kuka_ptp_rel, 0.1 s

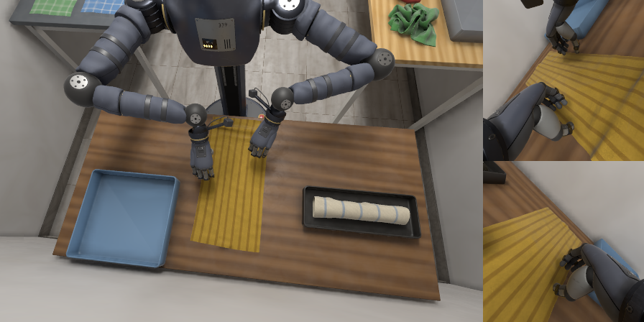R joints 92 25 -110 115 -140 73 -82, 510 -25 63, 7 1 -100, 99 10 7, 38, tips 15 20 125, 21 73 125, 4 73 125, -13 74 121, -28 76 109. L joints 70 63 -89 136 44 -59 50, 412 152 57, 0 0 -100, -84 54 0, 38, tips 15 -20 124, 21 -73 125, 4 -73 125, -12 -74 122, -28 -76 110. Torso joints 694. Base. Camera 754 125 877, -32 -4 -95, -4 100 -3

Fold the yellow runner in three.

R: PTP_REL {A1 -0.02, A2 -0.15, A3 -0.83, A4 2.31, A5 -0.10, A6 1.59, A7 2.32}
R: GRIP(37.5)
L: PTP_REL {A1 -0.70, A2 -0.88, A3 0.29, A4 -0.73, A5 -1.96, A6 -2.06, A7 3.93}
L: GRIP(38.2)
